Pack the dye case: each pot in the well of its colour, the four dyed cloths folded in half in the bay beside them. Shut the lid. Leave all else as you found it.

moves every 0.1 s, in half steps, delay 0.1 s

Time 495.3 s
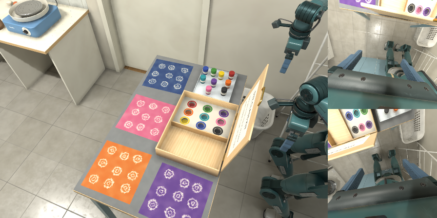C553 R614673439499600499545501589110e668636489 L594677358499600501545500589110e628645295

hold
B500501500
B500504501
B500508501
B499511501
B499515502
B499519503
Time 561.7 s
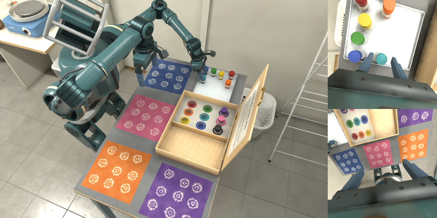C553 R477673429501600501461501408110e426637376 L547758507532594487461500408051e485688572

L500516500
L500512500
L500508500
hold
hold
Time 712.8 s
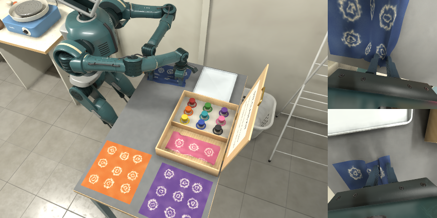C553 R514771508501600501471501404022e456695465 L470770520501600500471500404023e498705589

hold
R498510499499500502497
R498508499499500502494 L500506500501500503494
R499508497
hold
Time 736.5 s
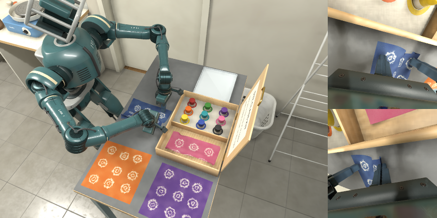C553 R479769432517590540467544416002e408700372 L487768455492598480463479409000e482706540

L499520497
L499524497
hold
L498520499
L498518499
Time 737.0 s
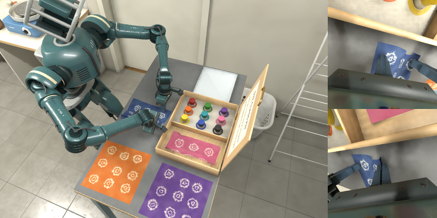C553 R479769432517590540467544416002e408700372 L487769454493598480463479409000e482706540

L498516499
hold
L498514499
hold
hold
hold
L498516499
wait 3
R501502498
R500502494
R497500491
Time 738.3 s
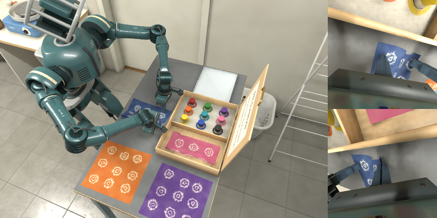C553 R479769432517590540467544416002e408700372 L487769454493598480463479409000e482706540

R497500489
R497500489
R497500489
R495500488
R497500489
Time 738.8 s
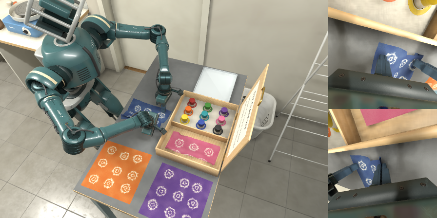C553 R478769429517590540467544416002e406700370 L487769454493598480463479409000e482706540

R497502489
R497502489
R497500489
R497500489
R497500489
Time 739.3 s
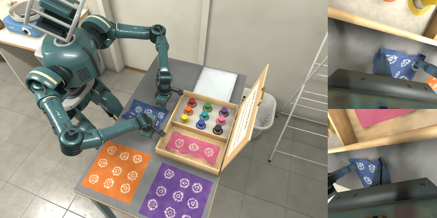C553 R476769426517590540467544416002e404700369 L487769454493598480463479409000e482706540

R495500488
R495500488
R497502489
R497502489
R497500489
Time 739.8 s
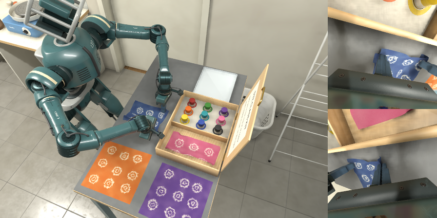C553 R475769424517590540467544416002e402700367 L487769454493598480463479409000e482706540

R497500489
R497500489
R495502488
R495502488
R497502489
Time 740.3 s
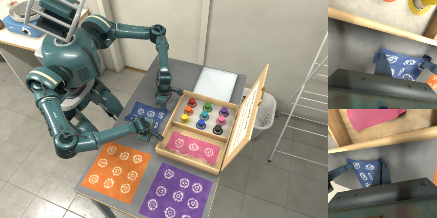C553 R474768421517590540467544416002e400700366 L487769454493598480463479409000e482706540

R497500489
R497500489e493490496
R497500489
R498500487
R496500486
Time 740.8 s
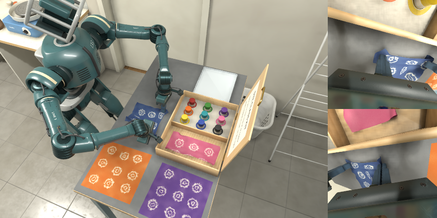C553 R473768418517590540467544416002e398699365 L487769454493598480463479409000e482706540

R495502488
R498502493
hold
hold
hold
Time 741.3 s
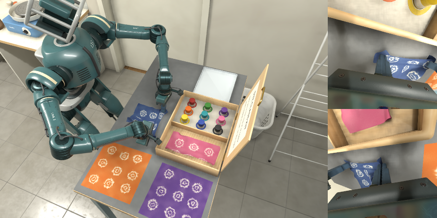C553 R472768416517590540467544416002e397699364 L487769454493598480463479409000e482706540

hold
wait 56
L499516502
hold
L501516504
hold
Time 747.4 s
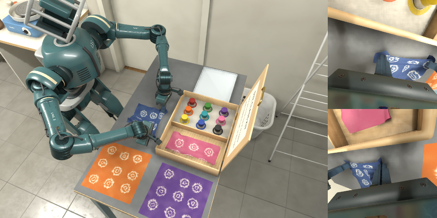C553 R472768416517590541467544416002e397699364 L487769454493598480463478410000e482706540

L501518504
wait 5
L502518507
L501518509
L503518511
L505520512
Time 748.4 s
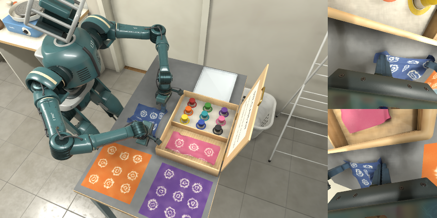C553 R472768416517590541467544416002e397699364 L487769455492597479463477410000e482707541

L504520514
L505520516
L507522519
L507522519
hold
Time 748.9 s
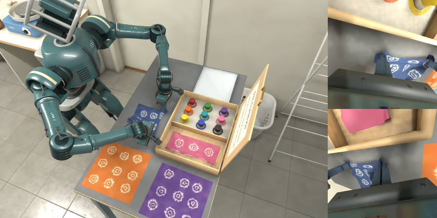C553 R472768416517590541467544417002e397699364 L487769455492597478463476410000e482707542

L505524516
hold
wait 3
R502500501
R503502503
R505502506
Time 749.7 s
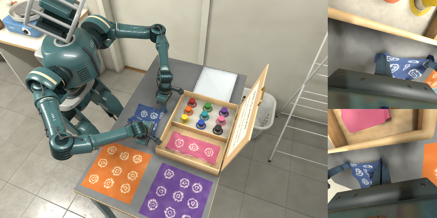C553 R472768416517590541467544417002e397699365 L488769455492597477463476410000e482707542

R506502508
R508502513
R508502515
R507502517
R507502517 L504522514
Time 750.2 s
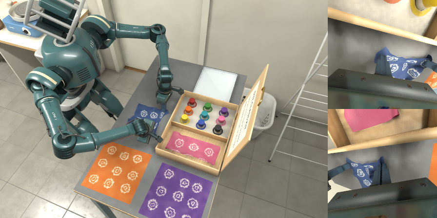C553 R474769419517590540467544416002e399699366 L488769456492597478463476410000e482707542

R508502515
R507502513
R506502508
R505502506
hold
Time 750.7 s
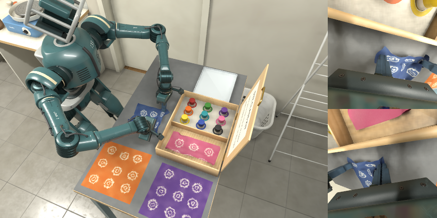C553 R475769422517590540467544416002e401699367 L488769456492597478463477410000e482707542

hold
hold
hold
hold
R504502501
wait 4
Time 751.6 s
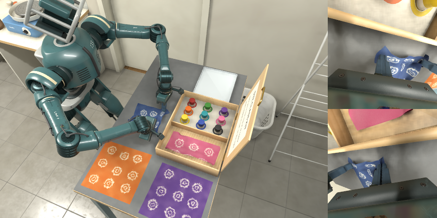C553 R475769423517590540467544416002e402700367 L488769456492597478463477410000e482707542

hold
R502502501500500500514 L501520509
L501516504
R503500499 L499510504
R501496496 L499504502
R500490494 L499496504
R497486495 L501488504
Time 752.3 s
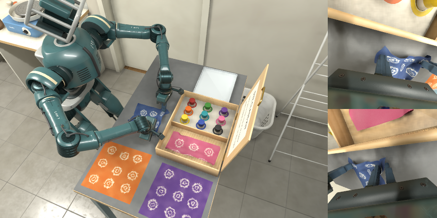C553 R475769422517590540467544416016e402700367 L488769456492598479463478410000e482706542

R497490497 L501486503
R499496497
R501496498 L500496500
R501494498 L502494501
R499490497 L501490503
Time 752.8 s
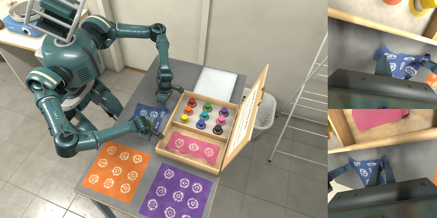C553 R475766422517590540467544416016e401698367 L488767456492598480463479409000e482705542

R499488497 L501488503
R499486497501502503500 L501484503500498500500
R499484497501506503500 L501484503499492502500
R497482497502516507500 L501482504500484506500
R497482497503524511500 L498480506501476509500
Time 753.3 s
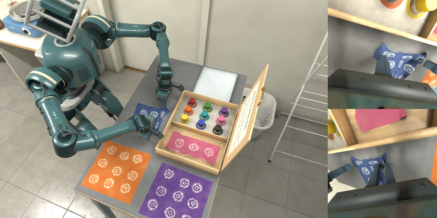C553 R475763421517590541465544417016e400697366 L488763457492598480466478409000e483704543

R495482496505528512500 L498480506503470511500
R495482496505528512540 L498482508503470511540
R492482498505528512540 L495482509501470511540
R488484498505528512540e489482495 L493484510501470509540
R485486500505528512540e490480497 L490486512501470509540
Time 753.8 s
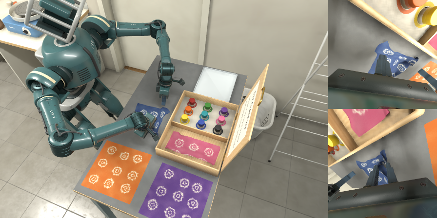C553 R473758420517590540441542431026e398694365 L487758459489597478493477403000e482702546

R485488502503528511540 L488490513501470511540e499498516
R483490501504528514540 L487492515503470511540
R483490501505528512539 L487492515501470511540
R479498502504528514500 L485500514501470511540
R480498504504528514500 L485500514501470511540
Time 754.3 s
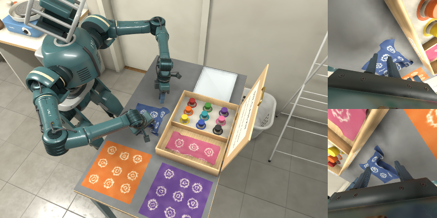C553 R469754420517591539420536451071e395689364 L484755463486596476523479405032e482701551

R480498504505528512500 L485500514503470511540
R480500504505528512500 L483502514503470511540
R480502504503528511500 L483504514501472509533
R480502504503528511500 L485504514501472509500
R479502506505528512500 L485504514503470511500
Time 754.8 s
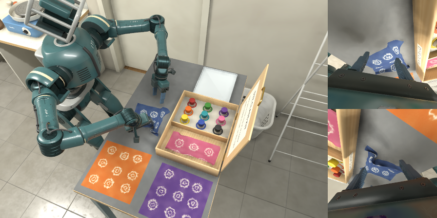C553 R463754421517591538407527476092e391687362 L480755466484595472550484415077e481701557

R480502504504528514500 L483504514503470511500
R480502504504528514500 L485504514501470511500
R479502506505528512500 L485502514501470511500
R482502505505528512500 L486502512501472509500
R482502505503526511500 L486502510501474509500
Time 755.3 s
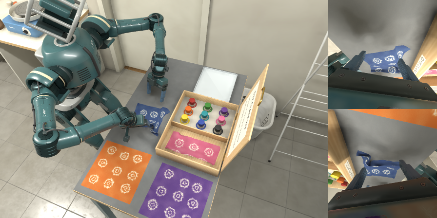C553 R458755422516591537401516503092e388686361 L476756470483593469573491432092e479702563

R482502503503524511500 L488504513501474509500
R484502503503522509500 L488504511501476509500
R487502502504520508500 L489502509502480507500
R487502502502516507500 L491502508502484507500e496496511
R489502503502514507500 L494502506500486506500e496494511
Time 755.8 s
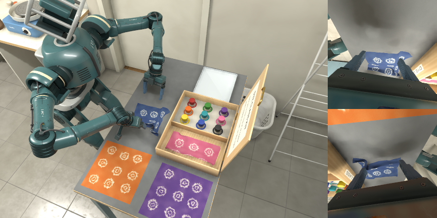C553 R453755423515592537403506525092e386686360 L472757473483593466587498451092e477703567

R491500503502512507500 L494500506501486504500
R493500502501510504500 L494500505501490503500
R496500501501508503500 L495502503501492503500
R497500501 L497502503
R497500501501502503500 L499500502499498502500
